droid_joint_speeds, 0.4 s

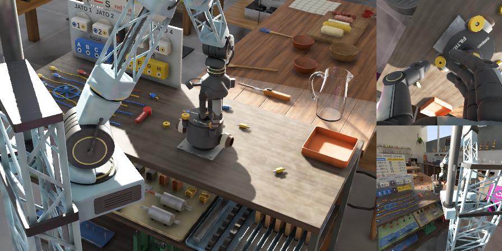R joints 15 24 36 123 -22 39 -32, 563 140 992, 0 0 -100, 38 93 0, 39, tips 0 -32 176, 30 30 178, 0 30 178, -30 30 178. Torso joints 519. Base. Camera -321 -1158 2010, 43 71 -56, 87 -50 4

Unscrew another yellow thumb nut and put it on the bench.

[-0.33, -0.07, -0.38, 0.00, 0.26, -0.05, 1.52, 0.74, 0.000, 0.000, 0.000, 0.000, 0.000, 0.000, 0.000, 0.000, 0.000, 0.000, 0.000, 0.000, 0.001, 0.000, 0.000, 0.000]
